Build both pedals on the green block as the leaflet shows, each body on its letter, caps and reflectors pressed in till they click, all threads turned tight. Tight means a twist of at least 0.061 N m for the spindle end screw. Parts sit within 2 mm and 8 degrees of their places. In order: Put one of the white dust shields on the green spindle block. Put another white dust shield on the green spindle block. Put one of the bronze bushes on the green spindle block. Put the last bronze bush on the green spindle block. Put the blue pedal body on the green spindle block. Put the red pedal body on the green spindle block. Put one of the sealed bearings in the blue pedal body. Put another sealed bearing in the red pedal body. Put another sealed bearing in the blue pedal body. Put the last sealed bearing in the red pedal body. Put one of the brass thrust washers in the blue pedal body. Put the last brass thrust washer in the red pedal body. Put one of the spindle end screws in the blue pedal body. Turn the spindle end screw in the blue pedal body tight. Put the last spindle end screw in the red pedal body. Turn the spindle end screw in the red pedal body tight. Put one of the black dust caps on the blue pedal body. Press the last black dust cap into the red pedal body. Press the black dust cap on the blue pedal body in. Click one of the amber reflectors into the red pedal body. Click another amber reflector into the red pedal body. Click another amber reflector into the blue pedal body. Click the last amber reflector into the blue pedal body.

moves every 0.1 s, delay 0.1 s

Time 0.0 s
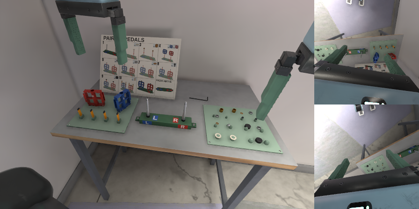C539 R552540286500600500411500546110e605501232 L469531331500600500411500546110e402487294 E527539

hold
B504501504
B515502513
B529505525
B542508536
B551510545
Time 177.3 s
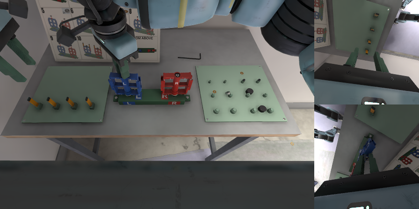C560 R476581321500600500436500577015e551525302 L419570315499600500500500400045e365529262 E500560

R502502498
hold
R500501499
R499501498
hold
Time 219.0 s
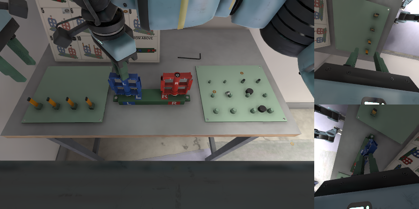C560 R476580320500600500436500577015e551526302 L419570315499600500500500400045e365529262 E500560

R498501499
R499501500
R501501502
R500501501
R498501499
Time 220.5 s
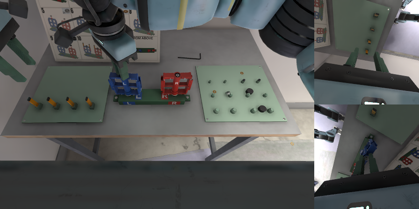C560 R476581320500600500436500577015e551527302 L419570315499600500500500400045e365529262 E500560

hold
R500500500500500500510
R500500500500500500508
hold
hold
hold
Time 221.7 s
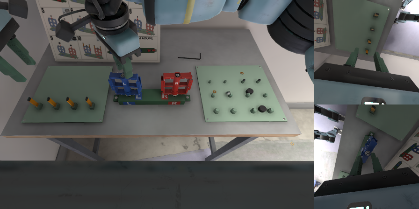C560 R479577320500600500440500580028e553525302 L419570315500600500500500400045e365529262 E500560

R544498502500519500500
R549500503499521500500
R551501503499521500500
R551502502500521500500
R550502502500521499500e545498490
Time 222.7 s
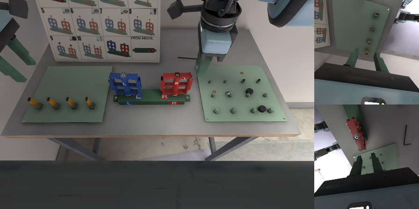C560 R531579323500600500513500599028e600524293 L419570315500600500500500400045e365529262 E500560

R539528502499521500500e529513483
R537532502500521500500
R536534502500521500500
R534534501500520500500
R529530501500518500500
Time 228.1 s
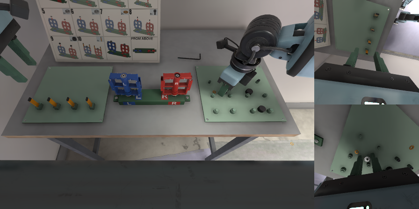C560 R558610327501600500572499570025e619541282 L419571315499600500500500400045e365529262 E500560

R501501499
R500502499
R500502500
R500500500
hold
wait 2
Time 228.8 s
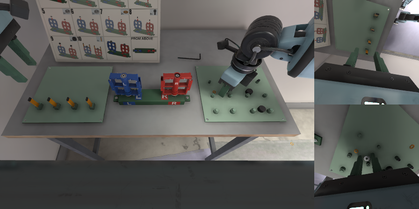C560 R558611326501600500572499570025e620541281 L419571315499600500500500400045e365529262 E500560

hold
hold
R500499500
R500498500500500500475
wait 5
R500495500
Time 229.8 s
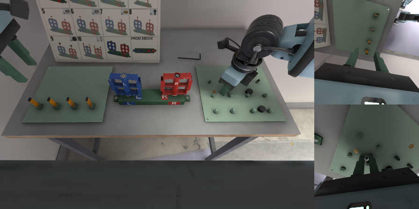C560 R558610326501600500572499570015e620541281 L419571315499600500500500400045e365529262 E500560

R498489500500498500500
R493480499500492500500
R487474498499485500500
R480469498499476500500
R474466498500469500500
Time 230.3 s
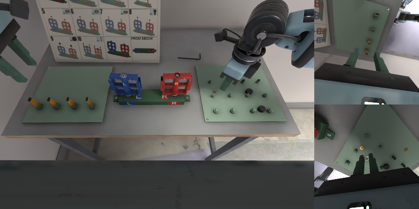C560 R555601326500600500560500580015e619538282 L419571315499600500500500400045e365529262 E500560

R470465497500466500500
R468466497500464500500e480483514
R468467498499463500500e478482514
R467469497499464500500e476485514
R464474497500464501500e474488514
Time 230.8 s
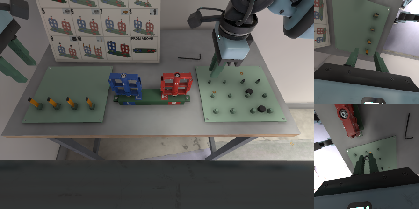C560 R538582325500600500498500600015e609529289 L419571315499600500500500400045e365529262 E500560

R461480497500464501500
R460487496500467500500
R463492496500471500500
R473498497500479500500
R484503497500488500500
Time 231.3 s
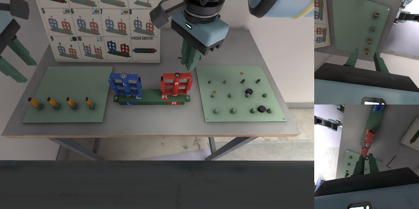C560 R518574323500600499441501581015e592525297 L419571315499600500500500400045e365529262 E500560

R493504498500495501500
R497504499
R499503500500500500500
hold
hold
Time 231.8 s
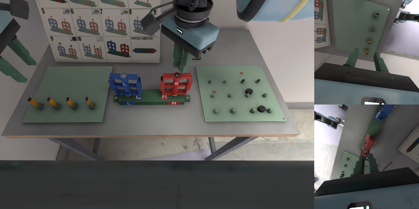C560 R515576322500600499435500576015e588526299 L419571315499600500500500400045e365529262 E500560

R500500499
hold
R500500500
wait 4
R500501500
R499503499
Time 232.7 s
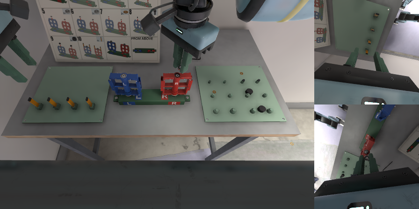C560 R515576322500600499435500576015e588526299 L419571315499600500500500400045e365529262 E500560

R498504498
R498504498
R498505499
R498505499
R498505498
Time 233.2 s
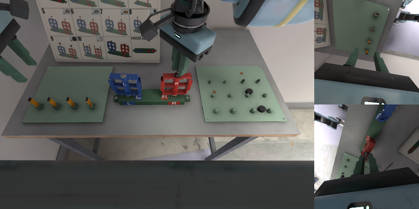C560 R514578321500600499435501576015e588527299 L419571315499600500500500400045e365529262 E500560

R498505498
R499504499
R499504500
R500504500
R500504500
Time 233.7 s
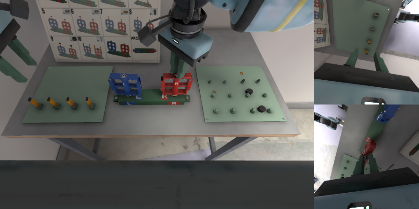C560 R513580320500600499435500576015e588528299 L419571315499600500500500400045e365529262 E500560

R500503500
R500500500
hold
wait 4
R500500499
R500501498
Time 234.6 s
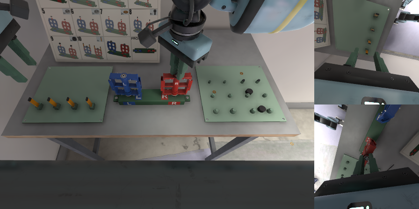C560 R513581320500600499435500576015e588529299 L419571315499600500500500400045e365529262 E500560

R501501500
R502501501
R501501500
R499501499
R500501500
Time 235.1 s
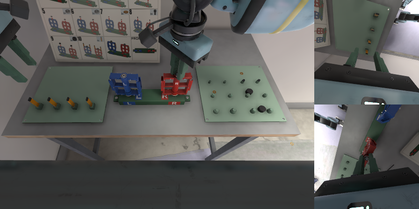C560 R513581320499600499435500576015e588529299 L419571315499600500500500400045e365529262 E500560

R502501502
R500501501
R499501499
R500501501
R502501502
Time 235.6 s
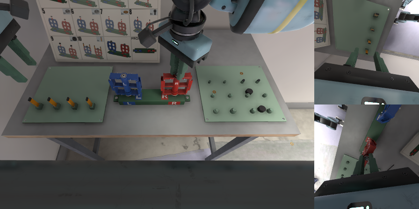C560 R513581320500600499435500576015e588529299 L419571315499600500500500400045e365529262 E500560

R500501501
R498501500
R500501501
R501501502
R500501501
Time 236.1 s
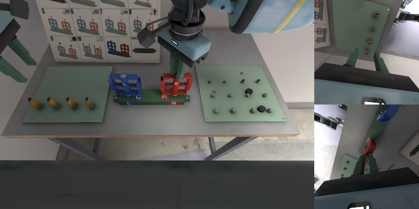C560 R513581320500600499435501576015e587529300 L419571315499600500500500400045e365529262 E500560

R498501500
R499501502
R501501503
R501501502
R500502501
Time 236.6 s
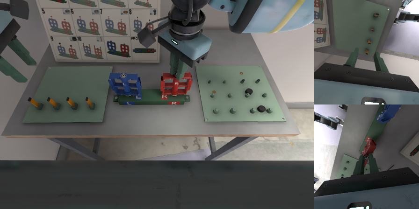C560 R513581321500600499435501576015e587529300 L419571315499600500500500400045e365529263 E500560

R500502500
hold
hold
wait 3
R499502498
R500503497
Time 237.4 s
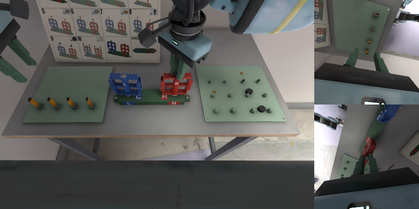C560 R513581320500600499435500576015e588529300 L419571315499600500500500400045e365529262 E500560

R502503499
R504503501
R502503499
R499503497
R501502499
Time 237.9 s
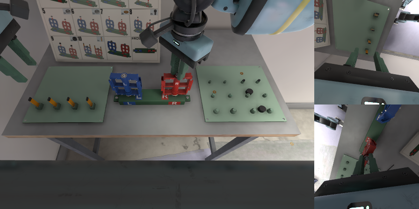C560 R513581320499600500435500576015e589529299 L419571315500600500500500400045e365529263 E500560

R503502501
R501502500
R499502498
R501502500
R503502502
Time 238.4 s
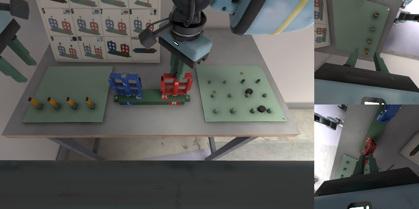C560 R513581320500600500436500576015e588529299 L419571315499600500500500400045e365529262 E500560

R501502500
R499502498
R500502500
R502502502
R500502500
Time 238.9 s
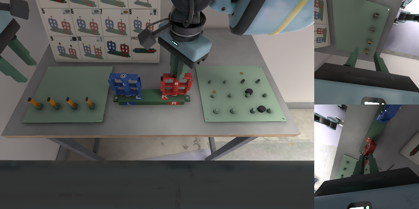C560 R513581320500600499435500576015e588529299 L419571315499600500500500400045e365529262 E500560

R498502499
R500502501
R502502502
R500502501
R498502499
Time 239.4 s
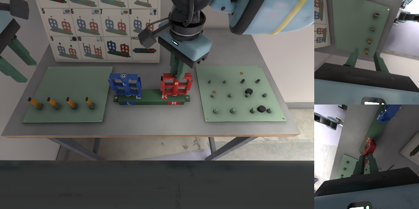C560 R513581320500600499435501576015e588529300 L419571315499600500500500400045e365529262 E500560

R499502501
R502502503
R500502501
R497502499
R499502501
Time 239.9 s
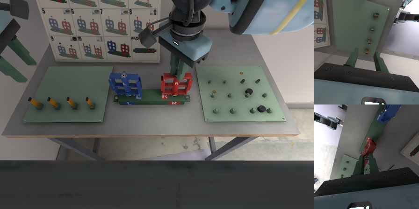C560 R513581321500600499435501576015e588530300 L419571315499600500500500400045e365529263 E500560

R502502503
R500501502
R497501500
R499501502
R501501504
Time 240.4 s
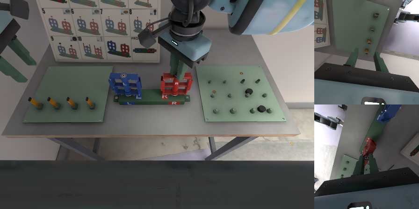C560 R513581320500600499435501576015e587530300 L419571315499600500500500400045e365529263 E500560

R499501502
R497501501
R498501502
R501502504
R501502503
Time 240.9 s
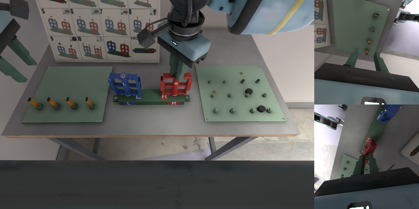C560 R513581320500600499435501576015e587530300 L419571315499600500500500400045e365529262 E500560

R500503501
R500503500
hold
hold
R500500500
hold
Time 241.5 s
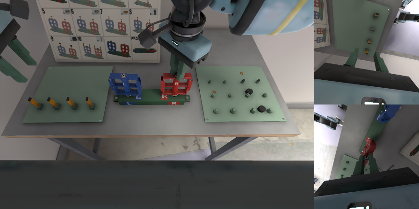C560 R513581320500600499435500576015e588530300 L419571315499600500500500400045e365529262 E500560

hold
hold
R500500500500500500510
R500500500500500500508
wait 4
R501497500
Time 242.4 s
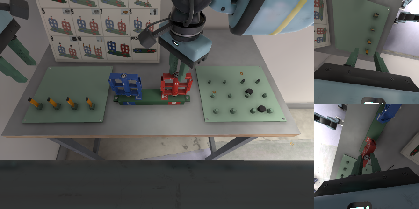C560 R513581320500600499435500576023e588530299 L419571315499600500500500400045e365529262 E500560

R503494501500500500495
R512492503
R522492504500499500500
R534496506
R542503508500499500500
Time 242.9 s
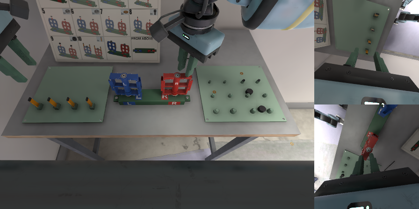C560 R520578322500600499435500576018e592529298 L419571315500600500500500400045e365529262 E500560

R543514509500499500500
R539523508
R534532507501499500500
R530538506e521515487
R526540505500499500500
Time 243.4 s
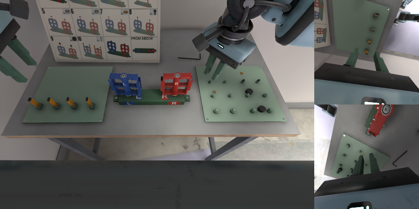C560 R541589326499600500433499575018e608535290 L419571315500600500500500400045e365529262 E500560

R523537505
R517529504500499499500
R511521502
R504512501
R501506500
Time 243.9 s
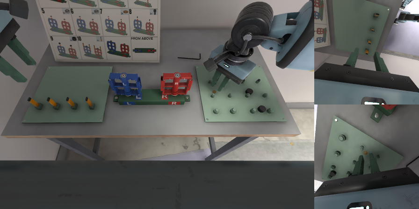C560 R550605328500600500432500574018e615542285 L419571315499600500500500400045e365529262 E500560

hold
R500501500
R500501500
hold
hold
hold
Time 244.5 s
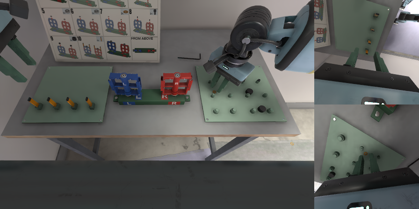C560 R550606328500600500432500574018e615543285 L419571315499600500500500400045e365529262 E500560

hold
R500501500
R500502500
R500504499
R500505499
R500505499
R499505499
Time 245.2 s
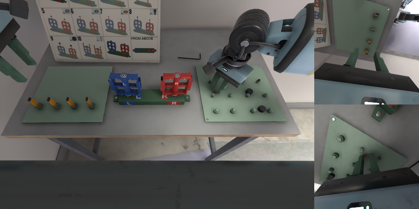C560 R550608327500600500432500574018e615543285 L419571315499600500500500400045e365529262 E500560

R499504499
R500503499
R500503500
R500503500
R500503500
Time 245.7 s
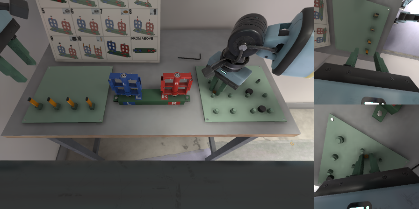C560 R550610327500600500432500574018e615544285 L419571315499600500500500400045e365529262 E500560

R500502500
R500500500
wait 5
R500501500
R500501500500500501496
hold
hold
hold
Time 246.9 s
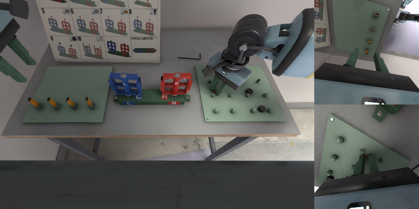C560 R550610327499600500432500574014e615545285 L419571315499600500500500400045e365529262 E500560

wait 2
R500502500
R501502498501501500500
R503502496500504500500
R505502494500507500500
R506502492500511500500
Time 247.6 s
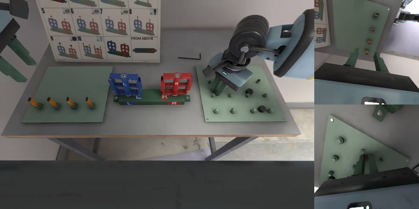C560 R551610326499600501435499576013e616545284 L419571315499600500500500400045e365529262 E500560

R506502491499514500500
R505502491499516500500
R503502491499518500500
R502502491499519500500
R502502491499518500500
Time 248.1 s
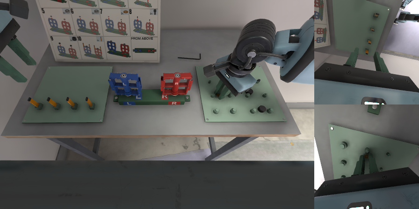C560 R553610322500600501459499591013e619545282 L419571315499600500500500400045e365529262 E500560

R501502492500518500500
R500502492500519500500
R500502491499518501500
R499502491499516501500
R499502491500511500500
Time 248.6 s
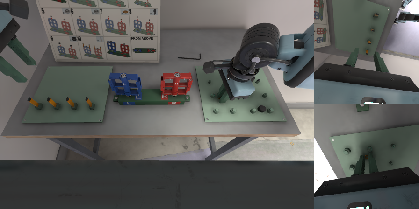C560 R554610319499600501492499600013e621546280 L419571315499600500500500400045e365529262 E500560

R499502490500505500500e502498498
R500502489499502500500
R500502489
R500502489
R500502489
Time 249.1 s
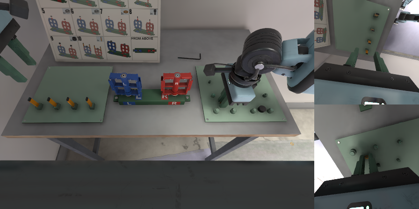C560 R554610314500600501499499600013e622546278 L419571315499600500500500400045e365529262 E500560

R500502489
R500502489
R500502489
R501502489
R501502489
